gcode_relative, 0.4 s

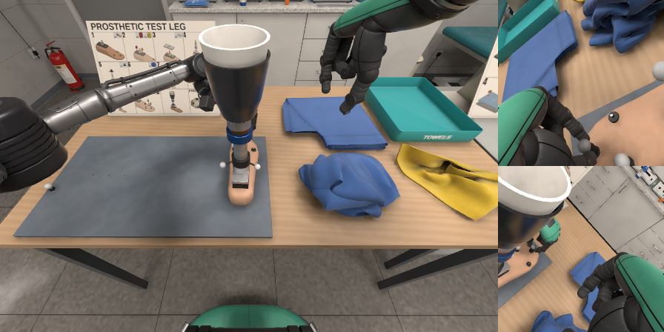R 418 -129 1106, -1 0 -100, 97 26 -1, 24, tips 15 20 124, 15 74 125, 6 44 74, -10 40 66, -22 39 59. L 599 16 866, -1 0 -100, -17 99 0, 3, tips 15 -33 124, 16 -57 125, 7 -45 64, -10 -43 57, -22 -41 52. Base. Head 0 42. Camera 147 0 1268, 64 0 -77, 0 -100 0

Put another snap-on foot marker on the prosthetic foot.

T1 G91 G1 X0.0 Y0.0 Z0.0 A0.0 B0.0 C0.0 S24.7
T2 G91 G1 X0.5 Y0.2 Z-2.5 A-1.8 B-0.5 C0.0 S0.0
